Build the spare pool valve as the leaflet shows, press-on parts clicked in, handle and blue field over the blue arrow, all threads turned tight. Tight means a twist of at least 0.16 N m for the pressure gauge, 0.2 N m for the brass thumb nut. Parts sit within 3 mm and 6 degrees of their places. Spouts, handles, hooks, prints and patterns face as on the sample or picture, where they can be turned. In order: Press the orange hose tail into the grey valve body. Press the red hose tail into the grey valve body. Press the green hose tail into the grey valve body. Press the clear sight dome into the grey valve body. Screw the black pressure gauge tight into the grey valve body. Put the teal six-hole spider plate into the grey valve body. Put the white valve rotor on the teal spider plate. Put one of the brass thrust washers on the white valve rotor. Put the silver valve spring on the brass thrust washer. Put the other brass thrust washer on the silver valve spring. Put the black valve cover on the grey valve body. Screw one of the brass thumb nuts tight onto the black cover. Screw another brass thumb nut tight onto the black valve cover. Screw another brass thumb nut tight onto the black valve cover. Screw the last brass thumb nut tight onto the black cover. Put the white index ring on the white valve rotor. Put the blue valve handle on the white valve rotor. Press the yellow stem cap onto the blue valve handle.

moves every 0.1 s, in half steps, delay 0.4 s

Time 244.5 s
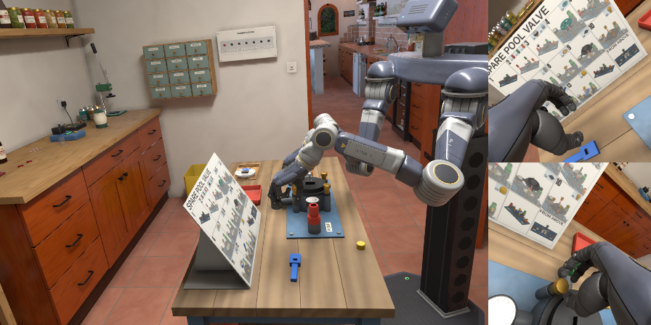C520 R534631551499600500405499530020t505530623i526563625m503566625r490541558l478540553e602633582 L522624492500600500598500480033t515477625i524429625m506429625r490459566l479461560e613600455

Ri499501501r500500504
R501498501r500500502l500500502
Rt501500500r500500502
Rl500500502
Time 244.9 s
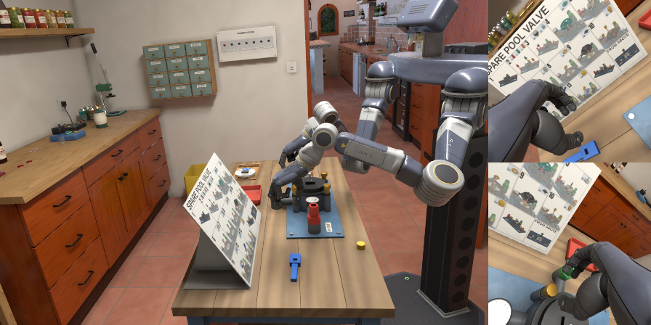C520 R534623551500600500405500530035t513522624i524571625m505572625r491540563l479539556e598630578 L522624492500600500598500480033t515477625i524429625m506429625r490459566l479461560e613600455

B500497494
Rl500500502 B500491482
B500484469
R499500510499500499500 B499478458
R499500510 B499473449
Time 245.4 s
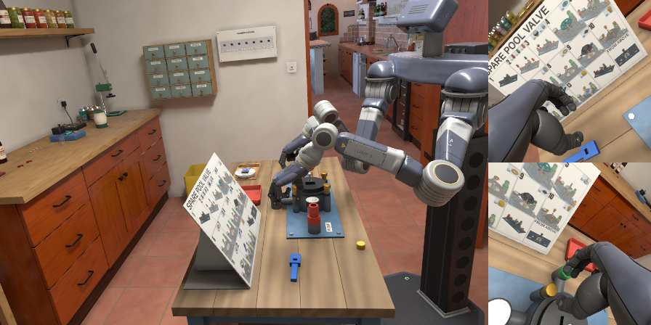C520 R534623552499600500405499531035t515522624i524572626m506572625r491540566l478539558e598629579 L521624492500600500598500480033t515477625i524429625m506429625r490459566l479461560e612600455

B499469440
B498466433
B497463428
B497462425
